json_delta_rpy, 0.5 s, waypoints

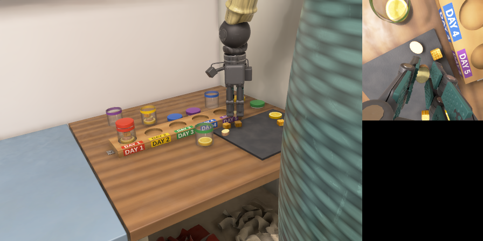R 642 -334 84, 0 -1 -100, 66 -75 1, 20. Base. Camera 16 326 447, 74 -54 -40, -61 -79 -8

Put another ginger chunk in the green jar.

{"arm": {"position": {"x": 16.2, "y": 106.2, "z": 8.0}, "rotation": {"roll": 0.2, "pitch": 0.0, "yaw": 0.0}, "grip": 0.17}, "base": {"forward": 0.1, "left": 0.0, "turn_left": 0.0}}
